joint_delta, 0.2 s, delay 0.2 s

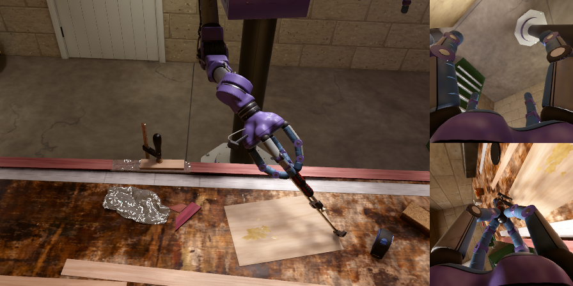R joints 48 1 64 56 -73 -152, 909 -143 172, 71 49 -51, -70 38 -61, 17, tips 0 -17 178, 19 3 178, -1 20 178, -18 0 178. L joints 24 136 128 -72 103 -96, 329 363 399, 0 0 -100, 0 -100 0, 195, tips 0 110 179, 110 0 179, 0 -110 179, -110 0 179. Camera 1569 -492 942, -71 14 -69, 16 99 4

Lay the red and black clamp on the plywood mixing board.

R486533475539527451485t499527482i462497472m498459468r537505472 L500501500501500500500
